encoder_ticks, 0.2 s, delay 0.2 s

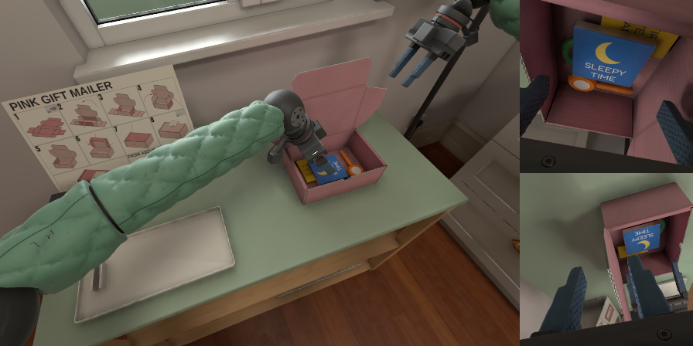R joints 96 43 -80 68 117 -93 -62, 943 -305 225, -6 50 -87, -100 -5 4, 40. L joints 100 28 -100 91 114 -55 -30, 847 -66 102, 4 -54 -84, 100 7 0, 102. Torso joints 453. Base. Camera 482 161 579, 59 -9 -80, -23 -97 -6
3138,2533,1140,2823,3374,988,1340,40,3189,2372,912,3083,3348,1420,1704,102,453,0,0,2048

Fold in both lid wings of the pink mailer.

3137,2532,1140,2823,3374,988,1339,40,3231,2439,938,3076,3403,1332,1651,53,454,0,0,2048
